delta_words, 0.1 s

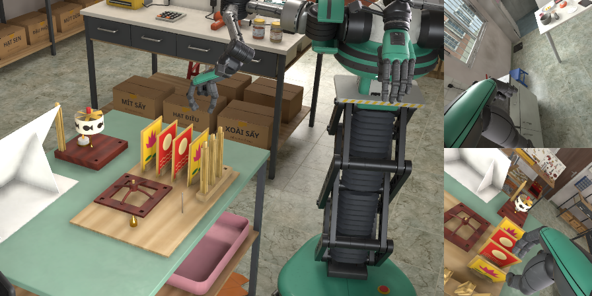R -32 787 1605, -2 100 -1, -92 -1 40, 34, tips 15 22 125, 24 71 126, 7 71 126, -10 40 66, -21 39 59. L 415 573 1313, 0 100 0, 10 0 100, 96, tips 15 12 123, 21 -106 124, 4 -106 125, -13 -107 122, -28 -104 102. Base. Camera 1056, 2 50 87, 100 -3 0

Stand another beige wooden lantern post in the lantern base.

R right 30 down 4 near 43 cw 2 tipright 1 close 1t500500500i500500500m500500500r500500499l500500500 L right 0 tipaway 0 B500500500
